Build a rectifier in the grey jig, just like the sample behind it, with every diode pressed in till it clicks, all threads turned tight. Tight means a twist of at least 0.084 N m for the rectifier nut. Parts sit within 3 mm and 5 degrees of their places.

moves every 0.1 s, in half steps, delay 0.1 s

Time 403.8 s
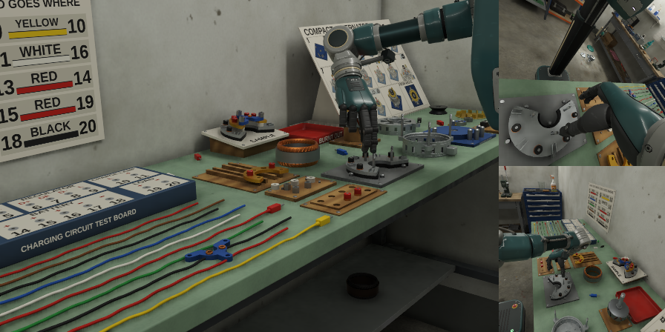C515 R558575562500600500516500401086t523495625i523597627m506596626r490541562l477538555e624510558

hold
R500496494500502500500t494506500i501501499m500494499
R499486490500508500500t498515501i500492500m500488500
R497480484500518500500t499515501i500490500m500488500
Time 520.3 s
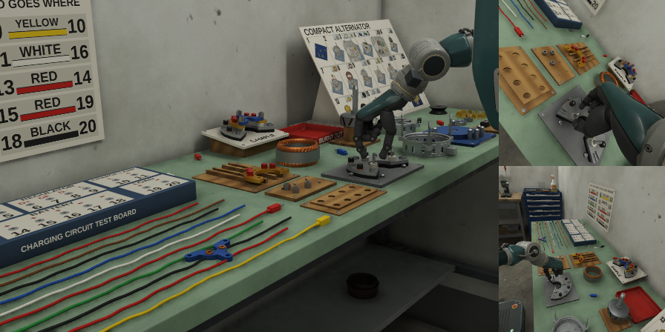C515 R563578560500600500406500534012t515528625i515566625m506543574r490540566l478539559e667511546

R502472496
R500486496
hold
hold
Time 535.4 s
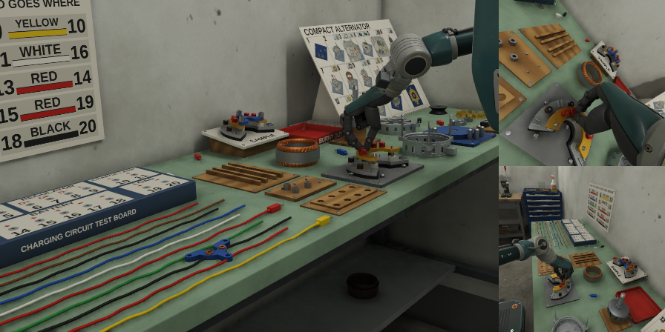C515 R560579572506599508416501555004t517539623i522552621m508564626r489543556l478542550e659513550

R502498496500498500500
R504496496
R502496498500496500500
R500496500
R498498502500502500500
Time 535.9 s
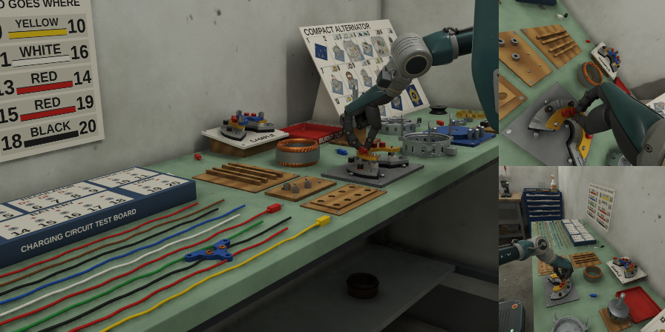C515 R560579572506599508415501553004t517539623i522552621m508564626r489543556l478542550e659513550

R498498500500508500500
R498498498
R496498494
R498498492502498500500
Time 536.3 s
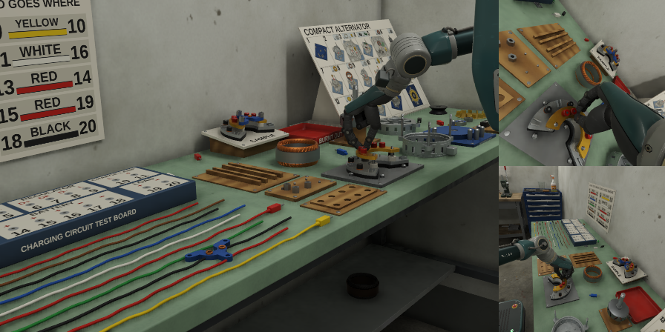C515 R560579573506600508417501556004t517539623i522552621m508564626r489543556l478542550e658513551

R499498490502494500500
R502498492500494500500
R504500494
R504500498500504500500
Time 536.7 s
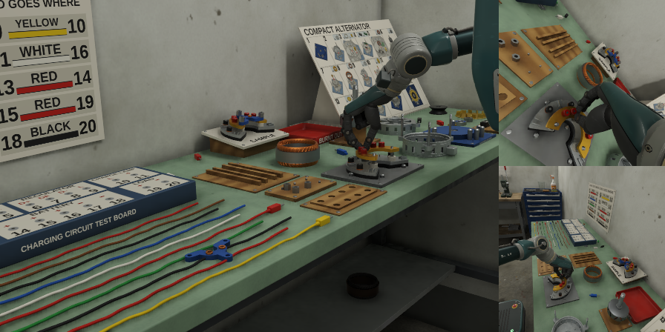C515 R560579572506599508415501553004t517539623i522552621m508564626r489543556l478542550e659513550

R504498502500508500500
R504498504
R502498502
R498498500500496500500
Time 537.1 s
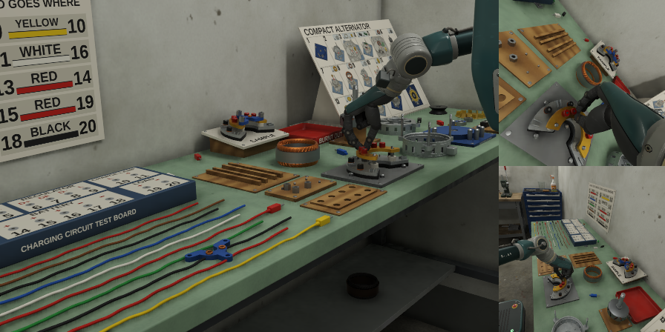C515 R560579573506599508417501556004t517539623i522552621m508564626r489543556l478542550e659513550

R496498498500492500500
R496498496502496500500
R500500494502502500500
R500500494500504500500
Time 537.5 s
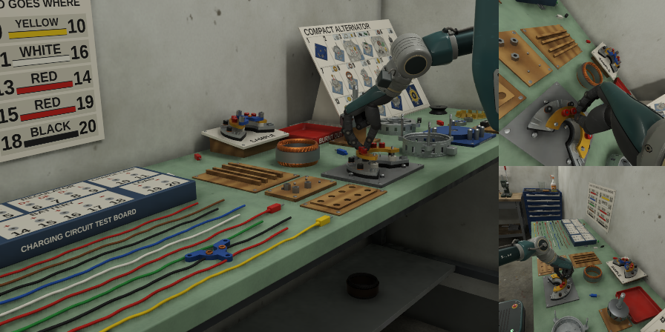C515 R560579573506599508415501553004t517539623i522552621m508564626r489543556l478542550e659513550

hold
hold
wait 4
R498506496
R498512496
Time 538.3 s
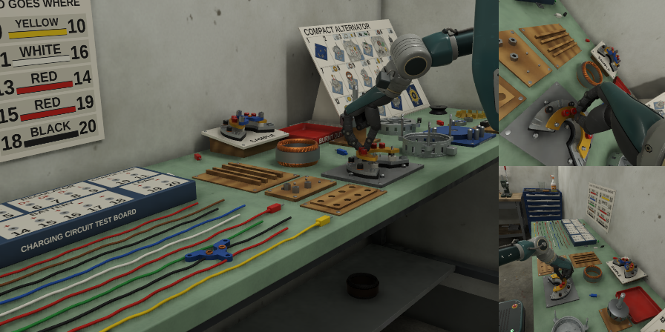C515 R560579572506599508416501555004t517539623i522552621m508564626r489543556l478542550e658513550

R500510496
hold
hold
hold
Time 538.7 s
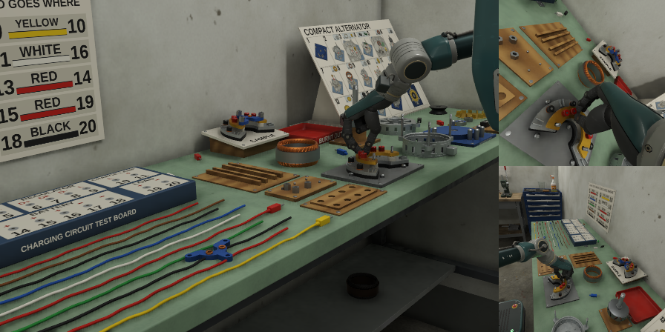C515 R560581572506599508416501555004t517539623i522552621m508564626r489543556l478542550e658514550

Rt503526486i499496498m498483492r500500501l500500501
Rt500510495i500504501m498492496r500499502l501498503
Rt499492501i501514504m499502499r500499505l501497505
Rt499485502i502517504m499506500r500498505l501498507
Rt499482503i502516503m499507500
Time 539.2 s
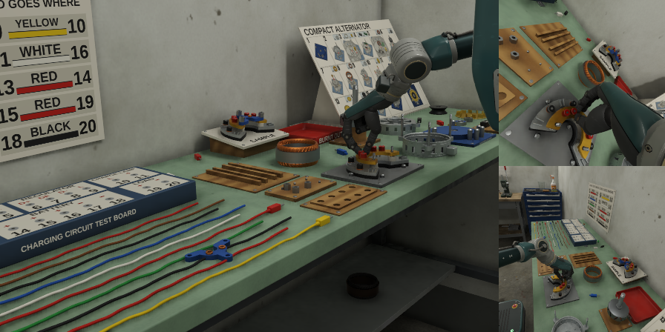C515 R560581572506599508416501554006t516539622i522556623m507564625r490542558l478540553e658514550

Rt499489502i501508501r500500502
Rt500497500i500502500m500502500r500500502l501500502
hold
Ri500499500m500499500r500500502
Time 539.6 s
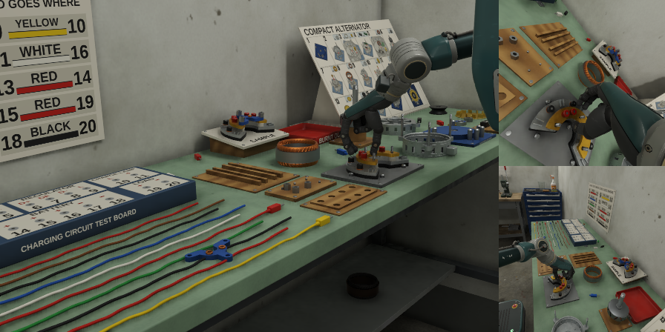C515 R560581572506599508416501555031t515524624i524570626m506570625r490541564l479539559e658514550

Rr500500502
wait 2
R500494496r500499501e502490500
R500482496e498474502
R500464496e502466500
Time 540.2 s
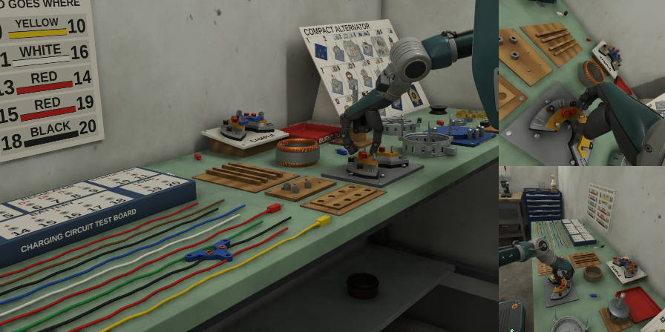C515 R560580572506599508416501555031t515524624i524570626m506570625r490540566l479539560e658511551

R500452498e504462498
R502448498e502454498
R500454498e500452500
R500466498e498456500
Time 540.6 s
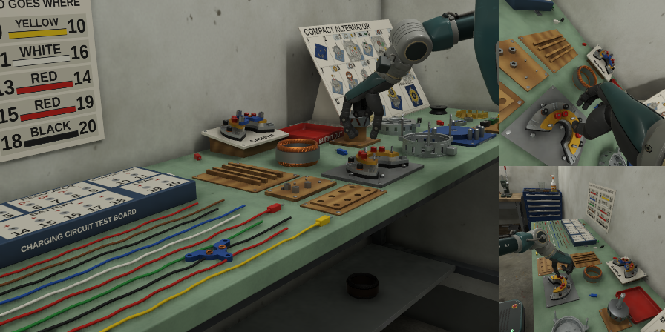C515 R560569572506599508416501555031t515524624i524570626m506570625r490540566l479539560e658502551

R500484498
hold
hold
hold
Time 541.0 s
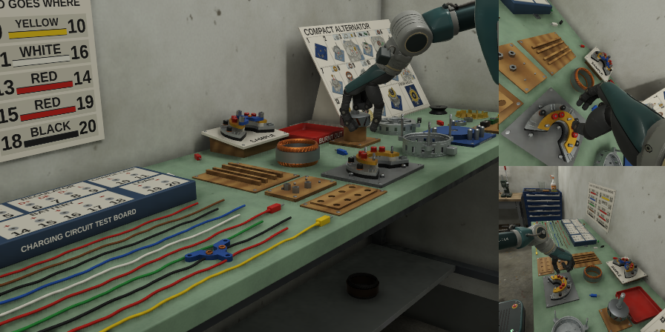C515 R560568572506599508416501555031t515524624i524570626m506570625r490540566l479539560e658499551

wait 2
R500498496t499497501i499504501m500497499
Rt499486502i497516502m499485488
Rt500474501i496527500m499475469
Rt501470498i495529497m500478459
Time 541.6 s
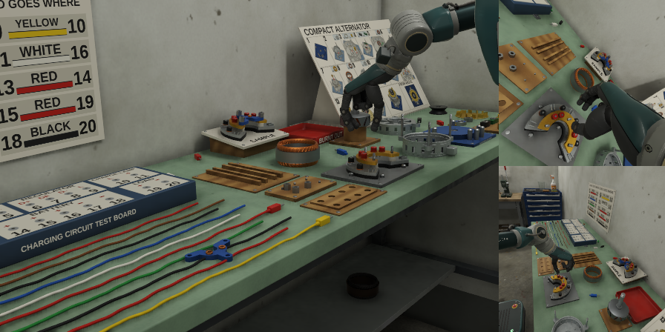C515 R560568572506599508416501555039t514516626i522581628m505559618r490540566l479539560e658499551

Rt501477497i494520496m501492467
Rm501500481
Rm501500491
Ri499500500
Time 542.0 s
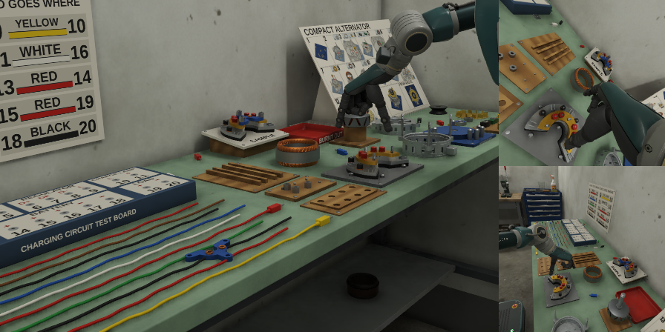C515 R560568572506599508416501555072t515488623i516606624m506545577r490540566l479539560e658499551

R500498496t500502501i500498501m500499498
R491498482t500507501i500492502
R480500467t500512501i500489501
R467502446500502500500t500513501i500488501
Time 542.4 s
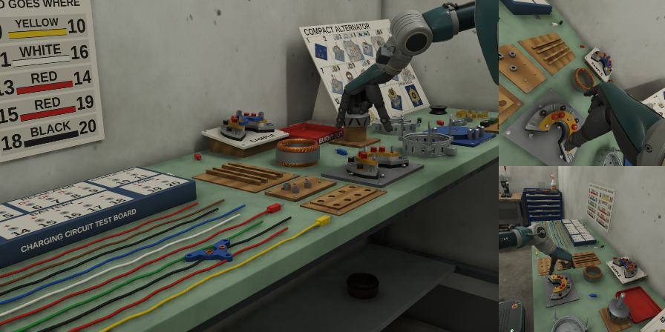C515 R559568571506599508416501555068t515490624i515603625m506543574r490540566l479539560e657499551

R456504428498504502500i500488494
R448504415498504502500i500487487
R445504409498504502500t500501497i501488483e435520517
R443504407t500505493i500497492
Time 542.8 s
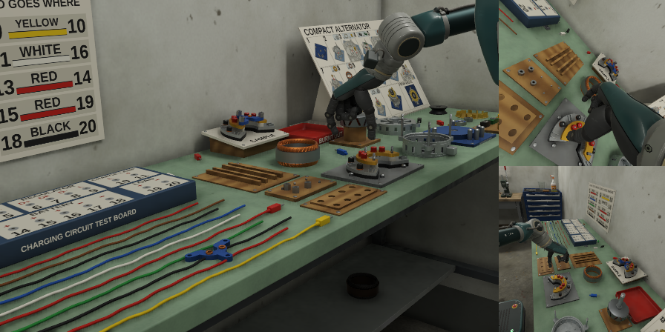C515 R550569558505600507417501556045t515503625i515584620m506544574r490540566l479539560e649503554

R443504407500504500500t500510486i500497495
R443506407498506500500t500511484
R443506407498504502500t500509494i500496497
R443504407498504502500t500510503i502489496m500500498r500500498l500500498e404532493
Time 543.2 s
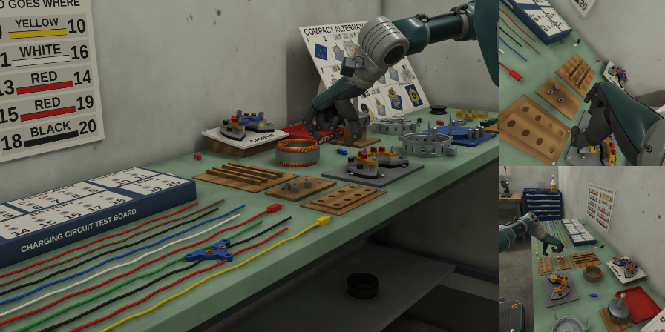C515 R536570536505600505420501559030t516515610i516577608m506544574r490540566l479539560e625512556

R443504407498504502500t500499500i500501500m500501500r501500500l500500501e399528487
R443504407500504502500t500502496i501497499m500500499l500500499e399530479
R445506407500504502500t500496494i499506501m500500501r500500501l500500501e398528471
R445506407498504502500t500498496
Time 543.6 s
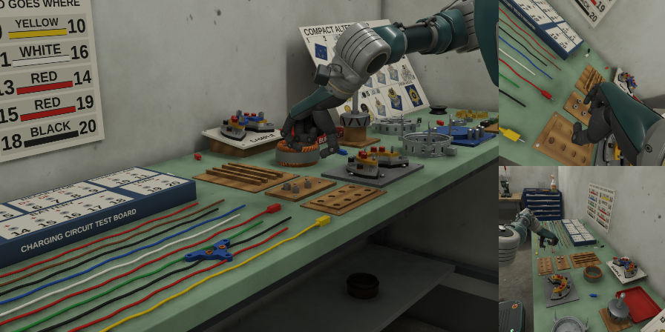C515 R525571519503600504421500561026t516518611i517574607m506544574r491540565l479539559e608517553

R443506407498504502500i499504501
R443504409498504500500
R443504409498504502500e409520443
R443506407498504502500
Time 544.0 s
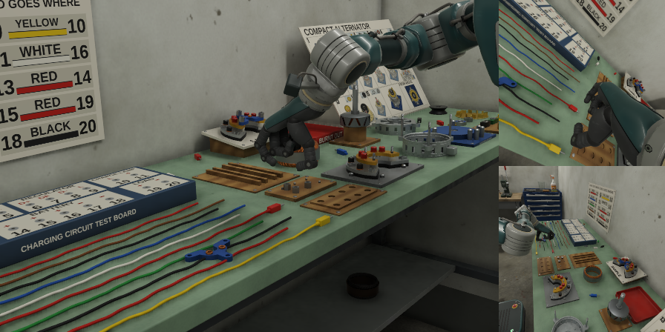C515 R512572497503600502423501564029t516517607i516577608m506544574r490540566l478539560e582524541

R443506407500504502500
R445504407498504502500
R445506409498504502500e430510423
R445514411498504502500e436508421
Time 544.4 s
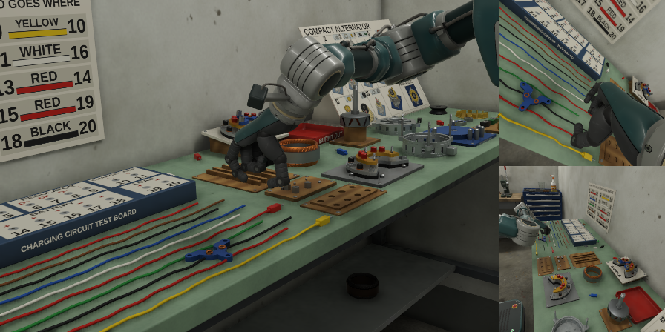C515 R501574480502600501425500566029t516517607i516577608m506544574r490540566l478539560e569528529

R448522415498504502500e446512419
R460542432e466520432
R476558455500502502500
R489558479e504536468
